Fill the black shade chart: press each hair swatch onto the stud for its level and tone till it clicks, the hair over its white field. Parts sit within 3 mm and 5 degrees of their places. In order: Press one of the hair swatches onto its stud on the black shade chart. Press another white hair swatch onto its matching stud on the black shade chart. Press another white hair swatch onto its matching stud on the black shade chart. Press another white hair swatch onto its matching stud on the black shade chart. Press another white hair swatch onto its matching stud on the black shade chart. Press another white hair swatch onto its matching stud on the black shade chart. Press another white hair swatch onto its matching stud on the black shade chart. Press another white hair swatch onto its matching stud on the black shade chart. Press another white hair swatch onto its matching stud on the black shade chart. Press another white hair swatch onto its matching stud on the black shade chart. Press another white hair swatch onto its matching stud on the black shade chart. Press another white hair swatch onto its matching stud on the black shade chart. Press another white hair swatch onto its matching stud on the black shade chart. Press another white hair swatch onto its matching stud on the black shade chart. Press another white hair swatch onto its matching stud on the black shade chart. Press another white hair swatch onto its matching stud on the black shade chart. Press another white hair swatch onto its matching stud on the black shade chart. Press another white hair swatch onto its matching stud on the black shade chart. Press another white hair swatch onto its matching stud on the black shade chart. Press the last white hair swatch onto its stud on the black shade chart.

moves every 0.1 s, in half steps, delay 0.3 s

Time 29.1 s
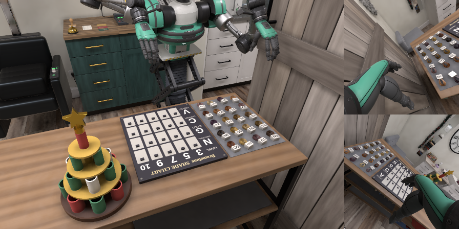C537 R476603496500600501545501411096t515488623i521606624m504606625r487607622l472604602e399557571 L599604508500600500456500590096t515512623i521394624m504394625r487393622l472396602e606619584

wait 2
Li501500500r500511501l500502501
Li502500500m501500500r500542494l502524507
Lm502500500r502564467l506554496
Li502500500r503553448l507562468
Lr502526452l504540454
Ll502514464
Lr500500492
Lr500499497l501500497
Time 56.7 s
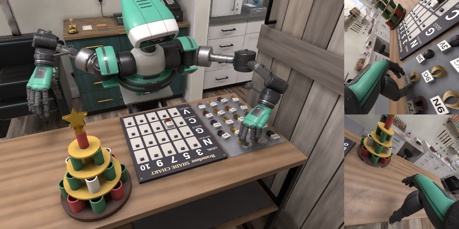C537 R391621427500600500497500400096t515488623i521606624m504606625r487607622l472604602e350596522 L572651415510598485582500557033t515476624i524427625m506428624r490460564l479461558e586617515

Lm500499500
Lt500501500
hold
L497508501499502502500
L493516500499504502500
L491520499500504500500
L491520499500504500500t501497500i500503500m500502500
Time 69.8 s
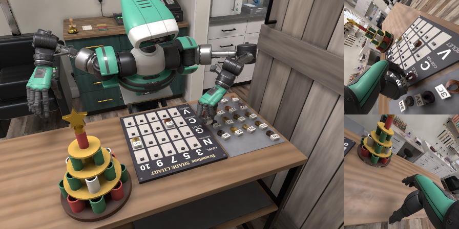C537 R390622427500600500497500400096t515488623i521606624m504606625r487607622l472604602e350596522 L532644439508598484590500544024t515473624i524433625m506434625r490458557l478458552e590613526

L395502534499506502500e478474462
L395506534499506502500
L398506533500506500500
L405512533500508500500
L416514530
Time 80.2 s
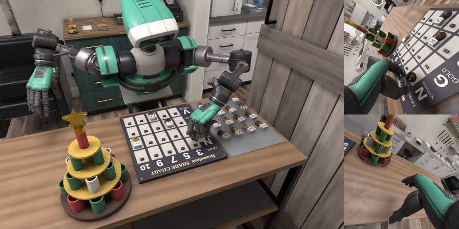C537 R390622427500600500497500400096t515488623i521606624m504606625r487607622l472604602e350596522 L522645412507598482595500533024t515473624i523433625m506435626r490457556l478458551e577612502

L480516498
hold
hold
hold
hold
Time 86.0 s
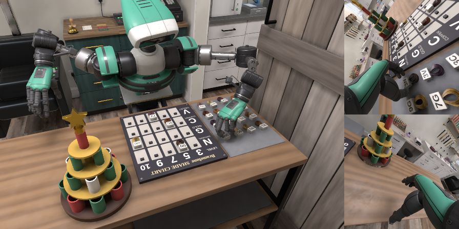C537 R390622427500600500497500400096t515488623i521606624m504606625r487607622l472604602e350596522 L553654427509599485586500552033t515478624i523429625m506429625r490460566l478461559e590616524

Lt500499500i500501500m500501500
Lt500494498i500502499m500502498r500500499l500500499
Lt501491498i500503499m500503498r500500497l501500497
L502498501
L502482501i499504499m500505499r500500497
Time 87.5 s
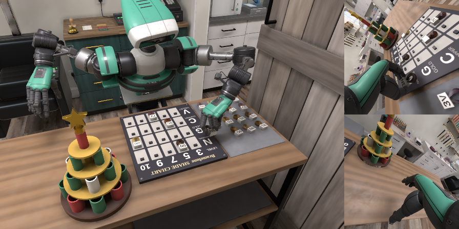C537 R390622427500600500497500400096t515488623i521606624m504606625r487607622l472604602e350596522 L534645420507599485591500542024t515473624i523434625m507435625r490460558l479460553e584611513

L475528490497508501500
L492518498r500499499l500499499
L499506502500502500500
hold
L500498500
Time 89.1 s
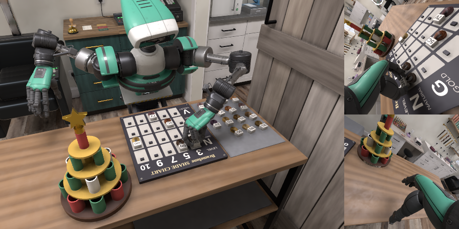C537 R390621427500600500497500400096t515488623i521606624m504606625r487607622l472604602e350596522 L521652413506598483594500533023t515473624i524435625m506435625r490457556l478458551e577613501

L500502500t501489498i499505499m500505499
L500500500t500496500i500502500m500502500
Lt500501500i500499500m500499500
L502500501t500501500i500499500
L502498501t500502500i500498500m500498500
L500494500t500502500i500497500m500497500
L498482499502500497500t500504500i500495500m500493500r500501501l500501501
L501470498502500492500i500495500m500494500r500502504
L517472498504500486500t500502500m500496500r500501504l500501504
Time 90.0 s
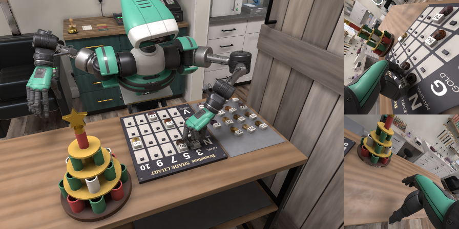C537 R390622427500600500497500400096t515488623i521606624m504606625r487607622l472604602e350596522 L521653413506598484594500533027t515476624i524433625m506434625r490457556l478458551e577614502

L534482501505500484500i500498500r500501507l501502506
L534496501505500487500
L522506501503500490500r500501505l500500503
L511514502r500500502l500500502
L502520501501500498500r500500502e500498500
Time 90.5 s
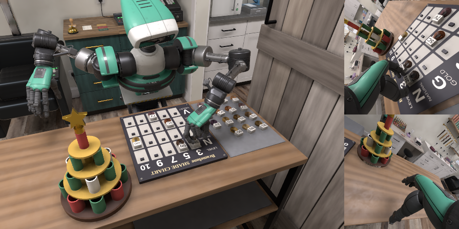C537 R390622427500600500497500400096t515488623i521606624m504606625r487607622l472604602e350596522 L525648413514598486594491533036t515479624i524428625m506427625r490459561l478459554e575610500

L500532500
L503546499l501500501
L507546500i501496501
L511544502i502493503
Li503491504l500501501
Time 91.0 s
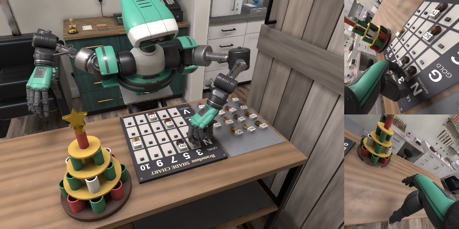C537 R390621427500600500496500400096t515488623i521606624m504606625r487607622l472604602e350596523 L527649413518598487593488533035t515479624i523431624m506427625r490460566l478460558e575609500

Li503489504
L512536500i503488504
L512508500i504487504
L515478502i504486504
L531462514502498497500i504488502
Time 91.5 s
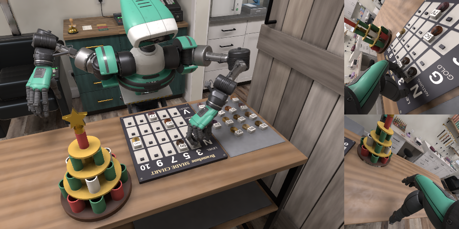C537 R390622427500600500497500400096t515488623i521606624m504606625r487607622l472604602e350596522 L526650413516598486594490534034t515479624i522433623m506427625r490460566l479461560e575610500

L550454526497494501500i501496500e525480537
L572468539497492505500i498505499
L588484544496490507500i497508499
L597498544498490508500i498507499
L595504543498490508500e538514570
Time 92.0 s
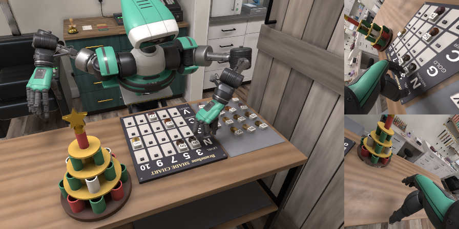C537 R391622426500600500497500400096t515488623i521606624m504606625r487607622l472604602e350596522 L534644416517598488593488535041t515479624i526419627m506427625r490460566l479461560e578608504

L588510544498490508500
L580516541498490508500
L563522531498492508500
L544524520499494506500
L523518509499496502500
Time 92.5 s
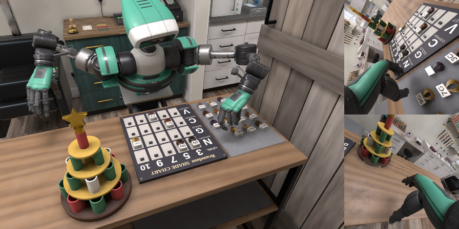C537 R390622427500600500497500400096t515488623i521606624m504606625r487607622l472604602e350596522 L557643427511598485590496544037t515479624i524427626m506427625r490460566l479461560e588611522

hold
hold
hold
L499520502
L499540502t500498500i500504500m500503500
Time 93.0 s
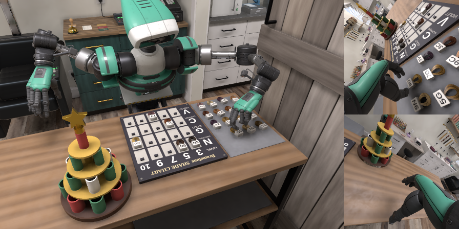C537 R390621427500600500497500400096t515488623i521606624m504606625r487607622l472604602e350596522 L567647432508598484588501548037t515479624i524427626m506427625r490460566l479461560e591615530

L499544502t500496500i500506500m500505500
L499534502i500506500m500505500
L499518502t500496500i500506500m500505500
L500506500t500496500m500505500
Lt500496500
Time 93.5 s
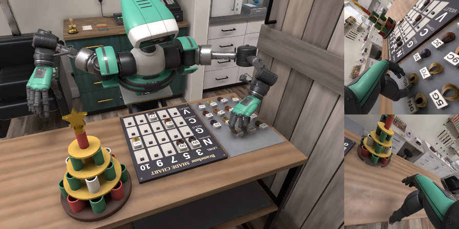C537 R390622427500600500497500400096t515488623i521606624m504606625r487607622l472604602e350596522 L567653432508598485587500548033t515478624i524430626m506429625r490460566l479461560e592617530

Lt501497499i500503499m500501499l500500499
Lt501493498i499505498m500502498r500500497l501499498
Lt501492498l501500497
L500496500t501491498i499505499m500504499r500500497l501499497
L500482500r500500497e499488502
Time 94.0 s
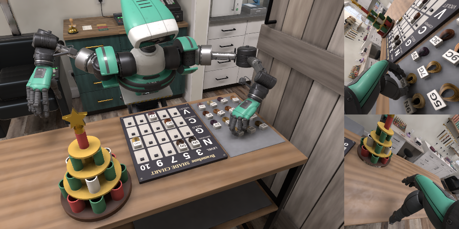C537 R390622427500600500497500400096t515488623i521606624m504606625r487607622l472604602e350596522 L567656432508598484588500548025t515475624i524435626m506434625r490460566l479461560e592618531

L494466499r500500497l501500498
L470460496500502500500m500503499r500500497l500500498
L442466492
L417474487500504500500i499506498r500500497l500500498
L402480483500506500500e486480464
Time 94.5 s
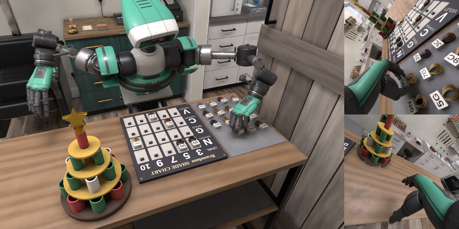C537 R390621427500600500497500400096t515488623i521606624m504606625r487607622l472604602e350596522 L566651432508598484588501548024t515474624i524435626m506435625r490460561l479460556e592616530

L394484483500506500500r500499497l500499498
L392488484500506500500
L392492484
L393494482499504502500i500505499r499499499l500499499e473482450
L394494483499506502500e468480447
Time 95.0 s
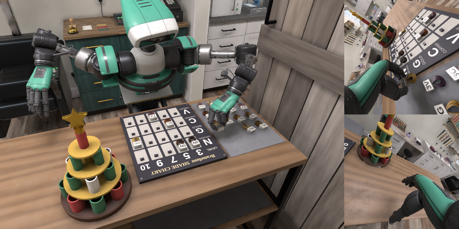C537 R390621427500600500497500400096t515488623i521606624m504606625r487607622l472604602e350596523 L542645428508598484590500544024t515474624i524436625m506435625r490459558l479460553e589612522

L393496485500506500500e463482444
L392496484500506500500r500499499l500499499e458484444
L393502482499506502500e454486444
L394504483499506502500e450486446
L396506484
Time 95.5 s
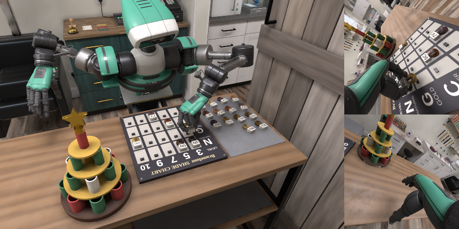C537 R390622427500600500497500400096t515488623i521606624m504606625r487607622l472604602e350596522 L513644424507599485592499540024t515474624i524436626m506435625r490458557l478459552e581608508

L402512485499504502500
L415516488499506502500
L439522490
L459524495498504499500
L482516499e487502490
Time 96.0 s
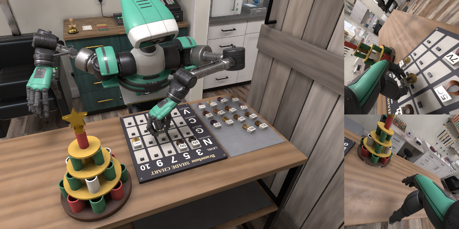C537 R390622427500600500497500400096t515488623i521606624m504606625r487607622l472604602e350596522 L486647419506599484593500536024t515474624i524436626m506435625r490458556l478458551e567605494

Le497498498
L500498500499500502500
hold
Lt501490498i499506498r500499500
L499500497500498500500t502486497i498508498m500505499
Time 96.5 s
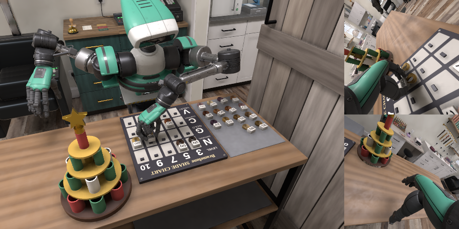C537 R390622427500600500497500400096t515488623i521606624m504606625r487607622l472604602e350596522 L479650418506598484594500534024t515474624i524436626m506435625r490458556l478458551e561606489

L499502495
L498506492t502485496m500506498
L498510492i499509498
L499512495
L500514500
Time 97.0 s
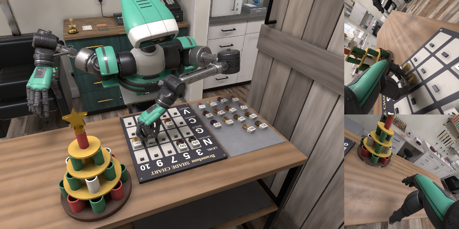C537 R390622427500600500497500400096t515488623i521606624m504606625r487607622l472604602e350596522 L479651417506598484594500534023t515474624i524435626m506435625r490457556l478458551e560606488

hold
hold
Lt501489498i499507498m499504499
L500502500t500496499i500502499m500501499
Lt500501500i500499500m500499500
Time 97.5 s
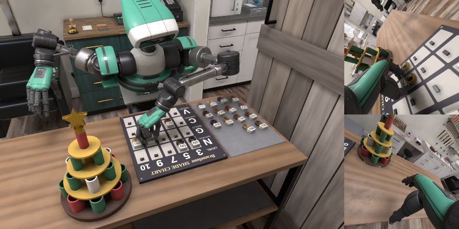C537 R390621427500600500497500400096t515488623i521606624m504606625r487607622l472604602e350596522 L478653417506598483594500534023t515474624i524436626m507435625r490457556l478458551e560608488

L500500500t500501500i500498500
L502498501t500502500i500498500m500498500
L500494500t500502500i500497500m500497500
L500482500502500497500t500506500i500493500m500493500r500501501l500501501
L501470498502500492500t500504500i500493500r500500503l501502504e485474498
L518472501504500489500t500502500m500496500r500502506l500501503
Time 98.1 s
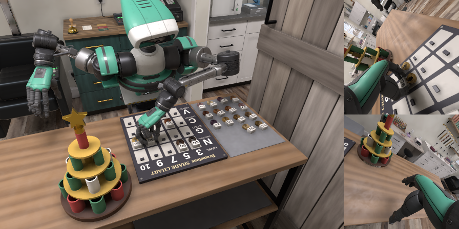C537 R390622427500600500497500400096t515488623i521606624m504606625r487607622l472604602e350596522 L478653417506598484594500534027t515476624i524434626m507434625r490457556l478458551e560608488

L536482502506500485500i500499499r500501504l501502506
L536496502505500487500r500503504l500501503
L522504501503500490500r500502504l500500503
L511514502l500500502
L502520501l501501502
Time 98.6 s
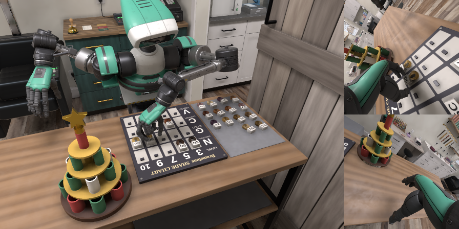C537 R390622427500600500497500400096t515488623i521606624m504606625r487607622l472604602e350596522 L482648417514598487594492534038t515480624i524427626m507427625r490459561l478460555e558603488

L500532500r500499501l501501502
L503546499i500498501r500499501
L506546501
L509542501i501493503e501506498
Li502492504
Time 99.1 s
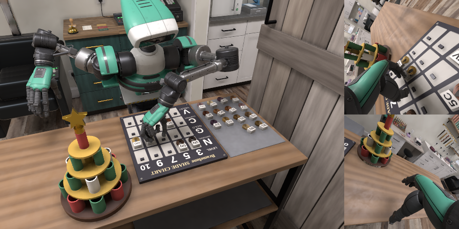C537 R390621427500600500497500400096t515488623i521606624m504606625r487607622l472604602e350596523 L485650417517598487593489534036t515480624i523431624m507427625r490461565l479461559e559604488

Li502490504
L512536500i503489504
L512506500i503487504
L516476500i503487504
L538464506501498494500i503489503
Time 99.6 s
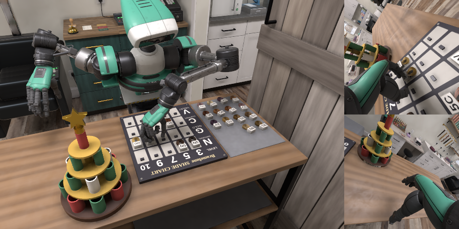C537 R390622427500600500497500400096t515488623i521606624m504606625r487607622l472604602e350596522 L484650417514598486593491534034t515480624i522433623m506427625r490460566l479461559e559604488

L565460515498496499500i500498500e540484535
L591472522499496502500i499506499e559494550
L606484524498494503500i498508498e567504560
L612492525498494503500e567512564
L613498524499494502500e559518562
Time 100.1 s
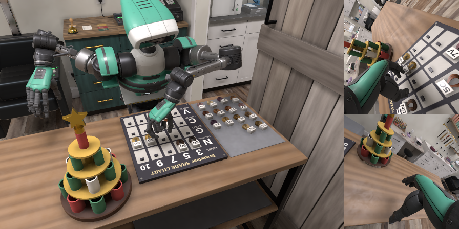C537 R390622426500600500497500400096t515488623i521606624m504606625r487607622l472604602e350597522 L493644418517598488593488535041t515480624i526419627m507427625r490460566l479461559e564602492

L612496523501494503500e552520562
L611500524500494504500e546518564
L612502525500494504500
L613502524498494503500
L612502523499494502500
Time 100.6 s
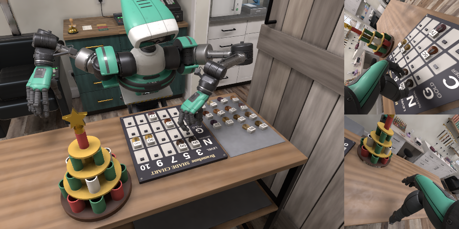C537 R390621426500600500497500400096t515488623i521606624m504606625r487607622l472604602e350596523 L521642424514598487591492541037t515480624i524427625m507427625r490460566l479461559e580605508

L611504524499494502500e523516552
L611506524500492504500e519512548
L611508524500492504500e515514546
L607514522498494503500e512516535
L599514520498494503500e509514533
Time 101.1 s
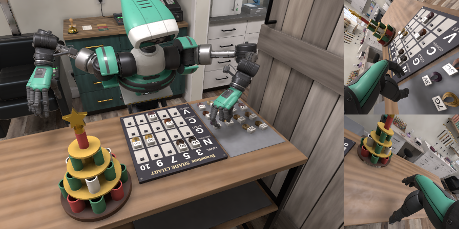C537 R390621427500600500497500400096t515488623i521606624m504606625r487607622l472604602e350596522 L551642431512598486589496546037t515480624i524427625m507427625r490460566l479461559e589611524

L578520517e506514522
L555518513499496502500e505510512
L528512507e502504508
hold
hold
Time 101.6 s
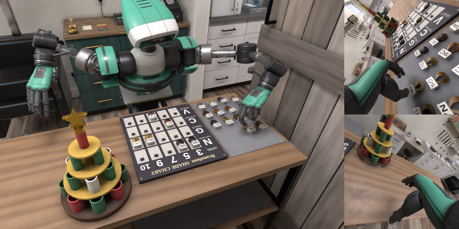C537 R391621427500600500497500400096t515488623i521606624m504606625r487607622l472604602e350597522 L577646436508599485586501550037t515480624i524427625m507427625r490460566l479461559e592615534

L498502499
L499504497
L500522500501500498500
L499538502501498498500t500498500i500503500m500502500
L499540502t500493500i500505500m500505500
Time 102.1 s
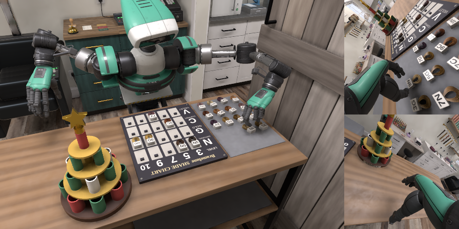C537 R390622427500600500497500400096t515488623i521606624m504606625r487607622l472604602e350596522 L581647437508598485586501551037t515480624i524427625m507427625r490460566l479461559e592615535

L499532502t500491500i500505500
L500518500t500496500i500505500m500505500
L500506500t500497500i500505500m500505500
Lt500499500i500501500m500501500
Lt501493498i500502499m500501499r500500499l500500499
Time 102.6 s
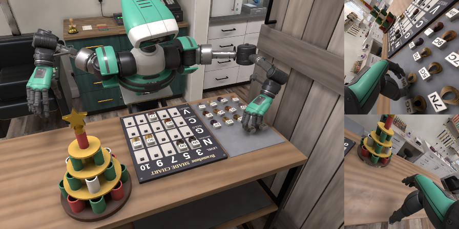C537 R390622427500600500497500400096t515488623i521606624m504606625r487607622l472604602e350596522 L581655437509599485585500552028t515475624i524431625m507431625r490460566l479461559e593618536

Lt501491498m500501499r500500497l501500497
Li499503499
L500496500t501492498i499505499m500504499r500500497
L500482500r500500497l500500497
L494466499
L471462490500502500500r500500497
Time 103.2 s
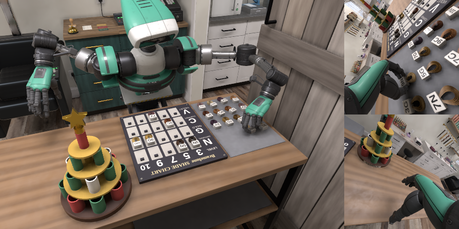C537 R390622427500600500497500400096t515488623i521606624m504606625r487607622l472604602e350596522 L581656437509599485585500552024t515472624i524433625m507432625r490460563l479461557e593618536

L443466479500504500500r500500497l500499498
L418474469500506500500e491482467
L405480464500506500500e488480461
L397484462500506500500m499504499r499499498l500499498e485484454
L397488462500506500500e482486448
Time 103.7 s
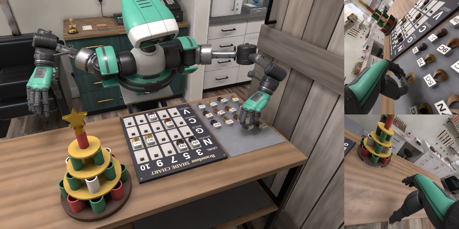C537 R390621427500600500497500400096t515488623i521606624m504606625r487607622l472604602e350596522 L575649435509599485586500551024t515472624i524433625m507433625r491460559l479461554e592616533

L397492462500506500500e477486443
L398494460500506500500r500498499l500499499e473486443
L397492462498506499500e469488441
L396494463497506501500e465486441
L396500463499506502500e460490438
